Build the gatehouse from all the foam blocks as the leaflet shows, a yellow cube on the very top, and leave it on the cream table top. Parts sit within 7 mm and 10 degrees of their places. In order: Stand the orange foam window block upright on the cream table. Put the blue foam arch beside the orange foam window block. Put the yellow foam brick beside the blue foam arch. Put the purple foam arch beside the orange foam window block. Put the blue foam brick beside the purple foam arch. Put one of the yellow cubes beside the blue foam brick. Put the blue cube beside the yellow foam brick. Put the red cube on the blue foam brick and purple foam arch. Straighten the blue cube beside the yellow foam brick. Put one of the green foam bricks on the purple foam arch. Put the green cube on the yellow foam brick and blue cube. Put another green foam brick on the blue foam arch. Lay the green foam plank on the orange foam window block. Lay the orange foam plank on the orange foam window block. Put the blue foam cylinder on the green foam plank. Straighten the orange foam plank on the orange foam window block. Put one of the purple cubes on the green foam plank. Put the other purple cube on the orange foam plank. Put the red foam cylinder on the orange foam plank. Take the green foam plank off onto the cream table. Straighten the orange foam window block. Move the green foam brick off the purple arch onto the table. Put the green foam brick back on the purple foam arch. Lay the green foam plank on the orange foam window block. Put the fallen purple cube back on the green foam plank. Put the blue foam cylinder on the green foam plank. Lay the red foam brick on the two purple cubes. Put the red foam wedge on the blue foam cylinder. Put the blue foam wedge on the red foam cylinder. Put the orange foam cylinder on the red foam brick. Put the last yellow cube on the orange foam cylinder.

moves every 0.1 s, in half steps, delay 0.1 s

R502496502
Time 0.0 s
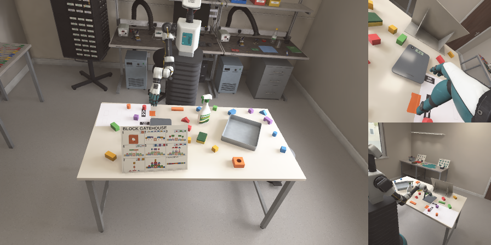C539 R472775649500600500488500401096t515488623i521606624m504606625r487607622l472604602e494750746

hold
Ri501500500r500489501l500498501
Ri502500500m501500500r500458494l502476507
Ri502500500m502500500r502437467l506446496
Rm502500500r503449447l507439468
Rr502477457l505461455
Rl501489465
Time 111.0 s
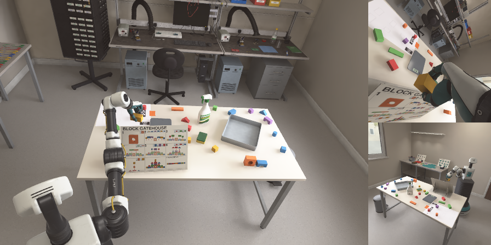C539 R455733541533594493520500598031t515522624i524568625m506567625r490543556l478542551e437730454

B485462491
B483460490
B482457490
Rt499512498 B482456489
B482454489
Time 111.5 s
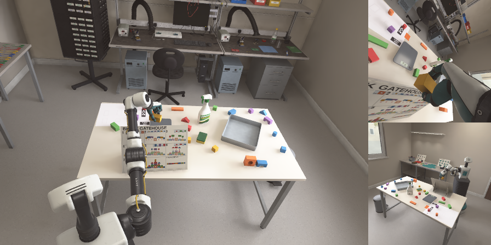C539 R488733544533594492524500597031t514522624i524568625m506567625r490543556l478542551e464730458

B481453489
B480451488
B479450488
B479449488
B479448488
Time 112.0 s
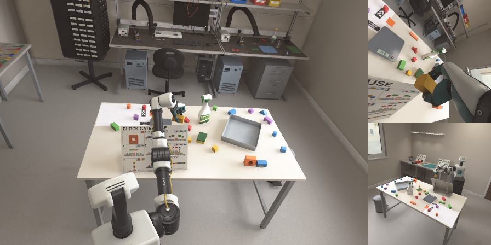C539 R520733545532594491527500596031t514522624i524567625m506567625r490543556l478542551e496730460

B479447487
B479448487
B478447487
B478448487
Rt502512498i499496499 B478447487
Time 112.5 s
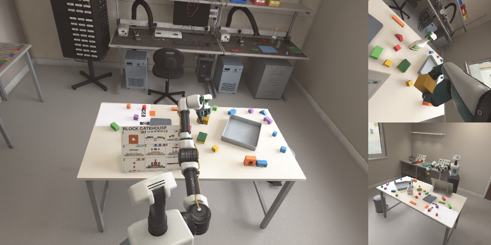C539 R563733545532594489532500595031t514522624i524567625m506567625r490543556l478542551e531730461

B479448488
B479449488
B479450488
B480450488
B481451488
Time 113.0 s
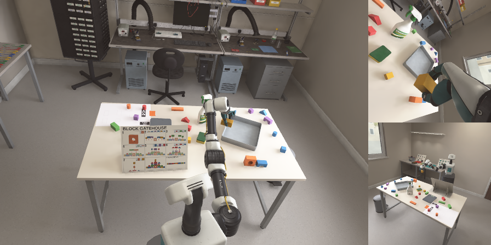C539 R600733543531594488536500593031t515522624i524568625m506567625r490543556l478542551e565730461

B481453489
B481454489
B482456489
B483457490
B483459491
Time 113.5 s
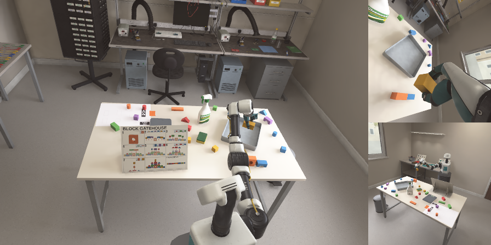C539 R632733540531594487540500592031t515522624i524568625m506567625r490543556l478542551e595730459

B484462491
Rt500512497m500494498 B486465491
B487467492
B488469493
B488472493
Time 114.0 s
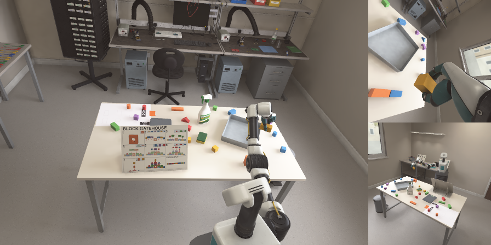C539 R657733537530594486542500591031t515522624i524568625m506567625r490543556l478542551e618730457

B490475494
B491477494
B492480495
B493484496
B495487497
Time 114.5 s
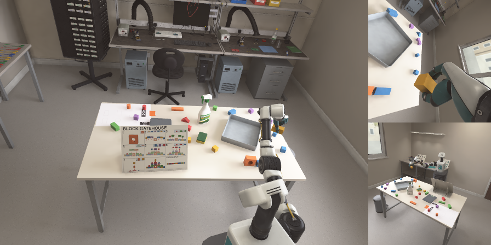C539 R672733534530594485544500590031t515522624i524568625m506567625r490543556l478542551e632730455

B496490498
B497493499
hold
hold
hold
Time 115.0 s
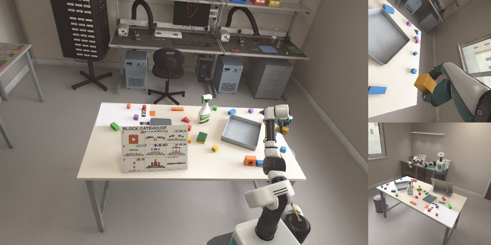C539 R675733534530594485544500590031t515522624i524568625m506567625r490543556l478542551e636730455

R503526499500494500500
R509558504500488500500
R516596508500480500500
R517610511500476500500
R517620511500474500500
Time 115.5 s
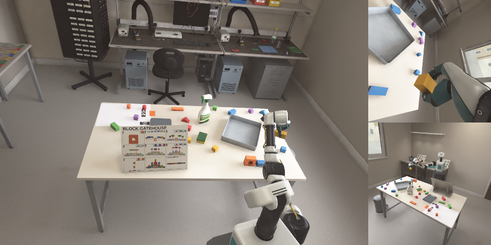C539 R677748536532594488534500594031t515522624i524568625m506567625r490543556l478542551e640744453

R515620510500474500500
R515620510500474500500
R517620511502474501500
R517618513502476501500
R517610511503478499500
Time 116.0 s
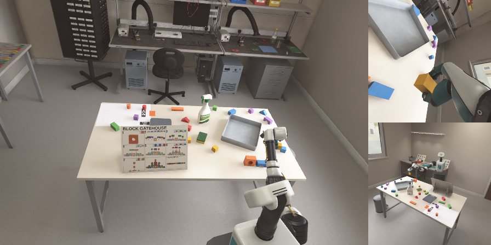C539 R682781540534594496512500599031t515522624i524568625m506567625r490543556l478542551e649763446

R512590509501480498500
R509566504500484500500
R504534501
hold
hold
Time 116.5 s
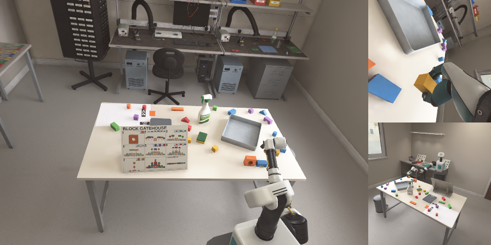C539 R684793541534594499503500600031t515522624i524568625m506567625r490543556l478542551e652768443

hold
hold
R498504476501498498500
R499512452
R500528434
R500536434500498500500
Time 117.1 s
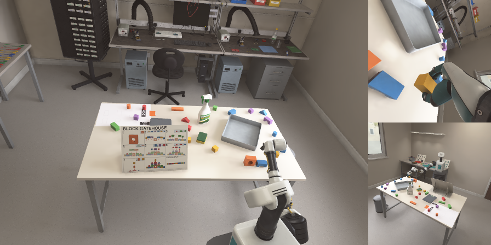C539 R684795535535594500502500600031t515522624i524568625m506567625r490543556l478542551e656776437

R496548454
R498550478
R496544494
R496534499
R498522499
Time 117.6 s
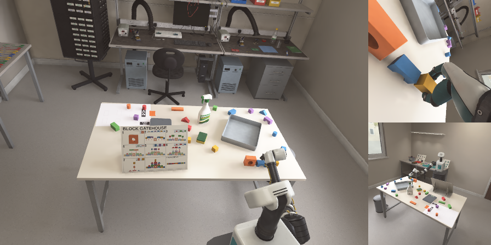C539 R683806529535594499501500600031t515522624i524568625m506567625r490543556l478542551e660783429

R499514497t499512498
R500508496
hold
hold
hold
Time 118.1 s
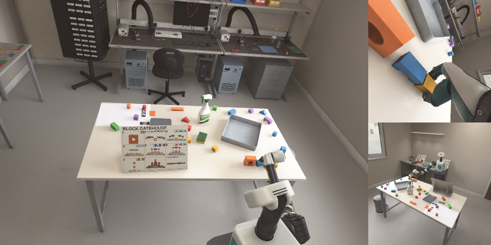C539 R683809529535594500501500600033t514520624i524568626m506568625r490543556l478542551e659784429

Rt500506499i500498500m500497499
Rt501500500i500500501m500499500
Rt500498500i500502500m500502500
Rt500496500i500504500m500504500
Rt500491500i500511500m500512500r500499502l500499501
Rt501492500i500510500m500511500r501497503l501497503
Rt501496500i500509500r500499505l500499504
Rt501500500i500505500m500502500r500499503l500499503
Ri500502500r500500502l501499506
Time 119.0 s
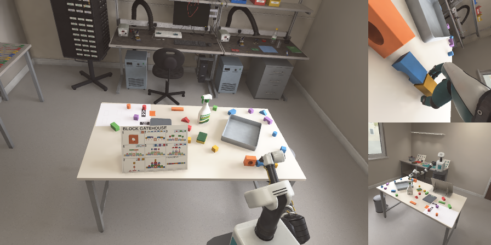C539 R683809529535594499501500600053t515513624i524580625m506580625r490541560l478540554e659784429

Ri500499500r500501504
R499486497i500499500r500501504
R499470497
R503452497502504501500r500499501
R509444493501510503500r500499501
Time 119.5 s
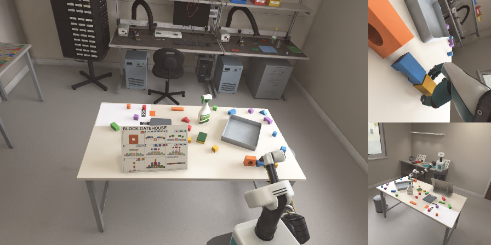C539 R683807529535594500501500600052t515513624i524580625m506580625r490542564l479539559e660783429

R522446487503520503500
R540458479506530507500r500499501
R554474471508538507500
R561486468508542507500
R561490468506542507500
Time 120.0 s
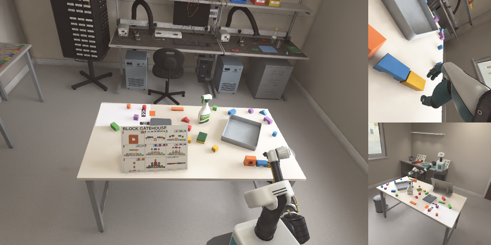C539 R691798525530595497523496597052t515513624i524580625m506580625r490540566l479539559e666781428

R561492468506540507500
R561492468508540507500
R561492468508542507500
R561492468508542507500
R561492468506540507500
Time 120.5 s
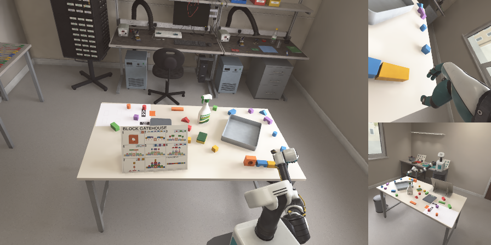C539 R706797518522597493555493583052t515513624i524580625m506580625r490540566l479539559e674778425

R562492466506540507500
R560492465507540509500
R560492465508542507500
R562492466508542507500
R561492468506540507500
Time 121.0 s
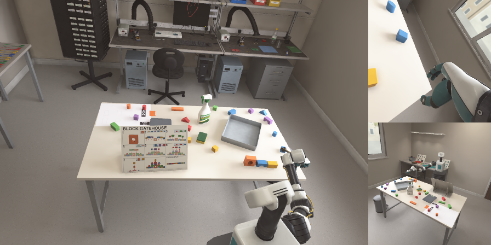C539 R722796510513599494582493557052t515513624i524580625m506580625r490540566l479539559e681774422

R562492466506540507500
R562492466508540507500
R560492465508542507500
R560490465508542507500
R560492465506540507500
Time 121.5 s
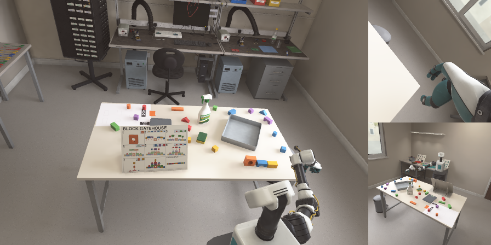C539 R737795502504600497596497526052t515513624i524580625m506580625r490540566l479539559e686768422

R555492467506536507500
R547492471506532507500
R532494478505524504500
R516494487
hold
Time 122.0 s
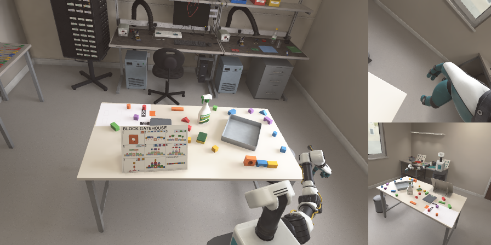C539 R747795497499600500600501504052t515513624i524580625m506580625r490540566l479539559e687764424

hold
hold
B501498501
B503492505
B506485511
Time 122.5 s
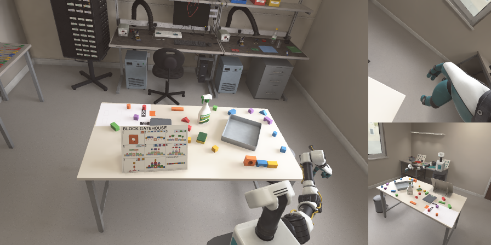C539 R747794498500600500600500504052t515513624i524580625m506580625r490540566l479539559e687764425

B510477517
B514468523
B518461528
R500498500 B521454533
B524449538
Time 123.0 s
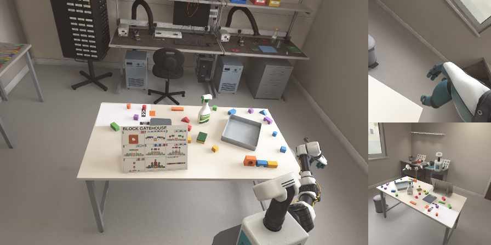C539 R747795528500600500599500514052t515513624i524580625m506580625r490540566l479539559e694764446

B526444542
B528440544
B530437546
B531435547
B532434549
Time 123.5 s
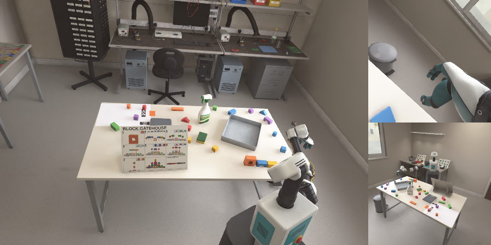C539 R742795571500600500596500529052t515513624i524580625m506580625r490540566l479539559e702764486

B531435548
B530436548
B529438546
B528440544
B526444540
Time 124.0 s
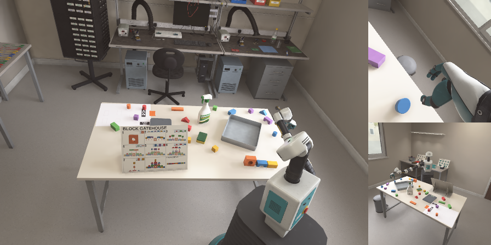C539 R728795619500600500590500545052t515513624i524580625m506580625r490540566l479539559e703764528

B524449538
B520456532
B517462528
B514469523
B511477517
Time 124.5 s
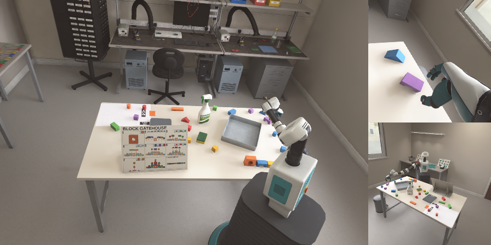C539 R713795651500600500583500555052t515513624i524580625m506580625r490540566l479539559e700764556

B507485511
hold
hold
hold
hold
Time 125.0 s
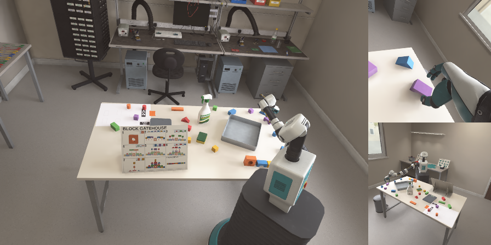C539 R711794654500600500583500556052t515513624i524580625m506580625r490540566l479539559e699764560

hold
hold
hold
hold
hold
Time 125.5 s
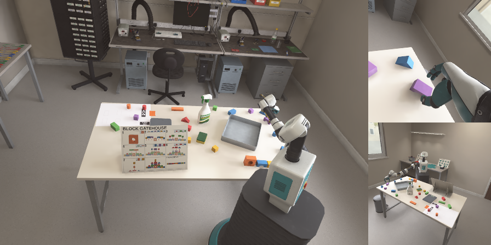C539 R711795655500600500583500556052t515513624i524580625m506580625r490540566l479539559e699764561

hold
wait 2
R507518492
R513540490500502500500
R513552490
R508546494
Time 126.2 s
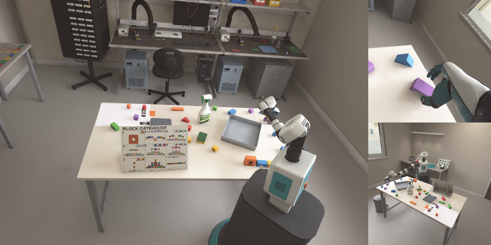C539 R713802654500600500583500555052t515513624i524580625m506580625r490540566l479539559e700766559

R504536495
R501526494
R501514494
hold
hold
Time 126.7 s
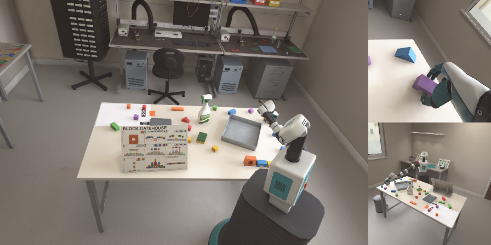C539 R713808654500600500583500555052t515513624i524580625m506580625r490540566l479539559e700768558

hold
Rt500505500i500495500m500495500
hold
Rt500505500i500495500m500495500
Rt500504500i500495500m500495500
Rt500504500i500495500m500495500
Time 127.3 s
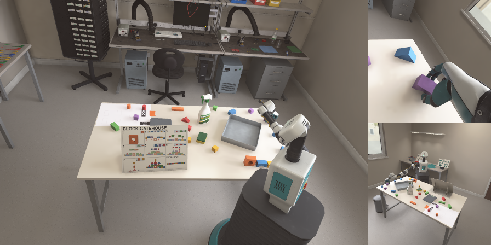C539 R713808654500600500583500555039t515519624i524573625m506573625r490540566l479539559e700768558

Rt500504500i500495500m500495500
Rt500504500i500495500m500495500
Rt500504500i500495500m500495500
Rt500501500i500499500m500499500
Rt500505499i500498499m500498499
Rt501510498i499496499m500497498r500500497l500501498
Rt501512498i499495499m500495498l501500497
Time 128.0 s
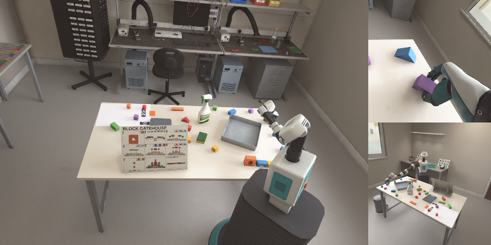C539 R713808654500600500583500555032t515522624i524569625m506569625r490540565l479539559e700768558

R499486496r500500497l501500497
R499472496t501512497i500493498m500494498r500500497l501500497
R495452494502496499500r500500497
R490438490500490500500r500500497l500500498
R474434482500480500500i499494499r500500497l500500498
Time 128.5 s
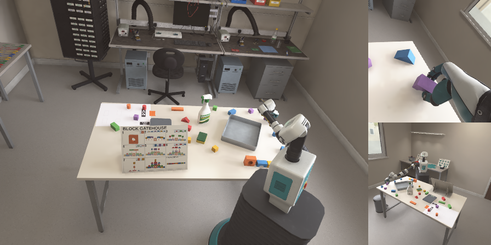C539 R712801653500600500582500558031t515523624i524568625m507568625r490540560l479539555e702767558

R455440474500470500500
R436454466500462500500t501512498r500501498l500501498
R425462461500458500500
R421466459500458500500
R421466459498458501500r499501499l500501499
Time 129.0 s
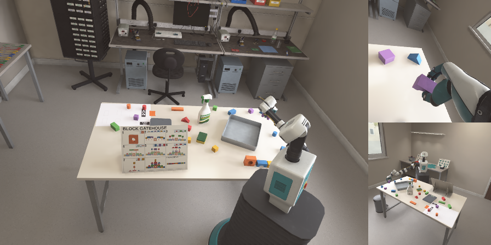C539 R698790647501600501561499579031t515523624i524568626m507568625r491541558l479540552e716763554

R423466461498458501500
R423468461500458503500
R428470464500462503500r500501499l500501499
R439474469498466501500
R456480478498476501500
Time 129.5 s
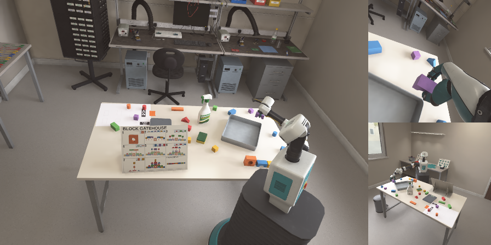C539 R682785639501600500536499593031t515523624i524568626m507568625r490542556l478541551e723756553

R478486487
R494492495
hold
hold
hold
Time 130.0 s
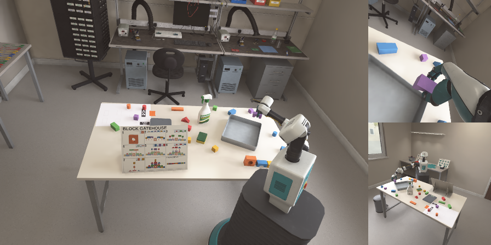C539 R678783637500600500529500596031t515523624i524568626m507568625r490542556l478542551e723755554

hold
B499502501
B495507503
B488514507
B481522511
B475529514
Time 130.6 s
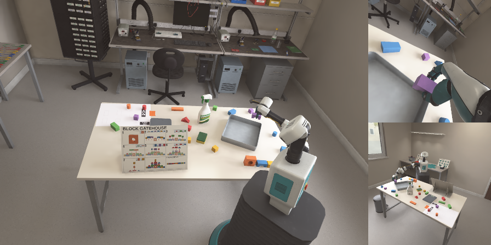C539 R673783629500600500526500596031t515523624i524568626m507568625r490542556l478542551e721755548

B471535517
B466541520
B462546523
B459549524
B456551526
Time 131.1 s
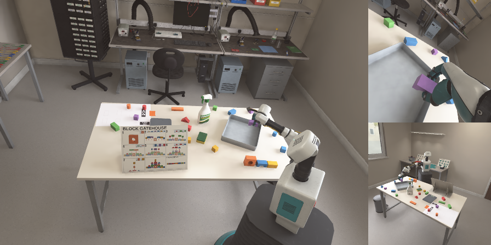C539 R660783603500600500520500598031t515523624i524568626m507568625r490542556l478542551e713755524

B455552526
B455552526
B457550525
B459549524
B462545522
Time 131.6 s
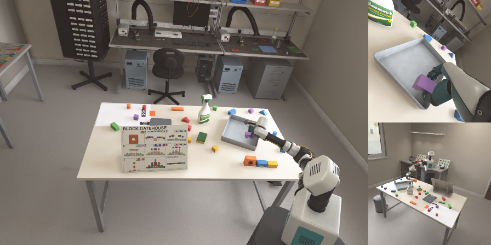C539 R646783568500600500511500599031t515523624i524568626m507568625r490542556l478542551e705755494

B466540520
B470535518
B476529514
B482521510
B489514507
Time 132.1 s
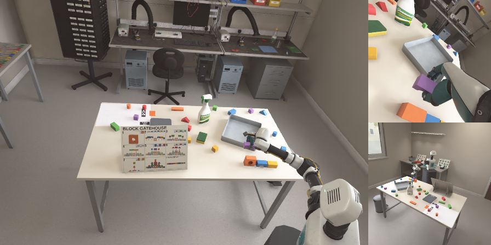C539 R639783544500600500505500600031t515523624i524568626m507568625r490542556l478542551e702756474

B495507504
hold
hold
hold
hold
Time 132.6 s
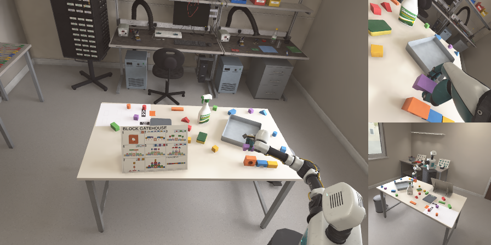C539 R637783543500600500504500600031t515523624i524568626m507568625r490542556l478542551e702756472

hold
hold
hold
hold
hold
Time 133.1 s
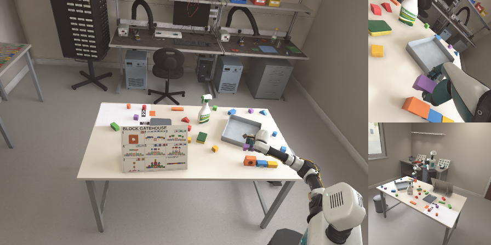C539 R637783542500600500504500600031t515523624i524568626m507568625r490542556l478542551e702755472

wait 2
R482502484
R463512470
R437526453
R428534448500498500500
R436554451
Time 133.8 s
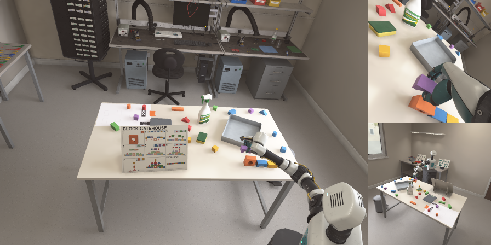C539 R630786537500600500504500600031t515523624i524568626m507568625r490542556l478542551e687773468

R455572465
R479574481
R494564492501500502500
R501548497
R501536497
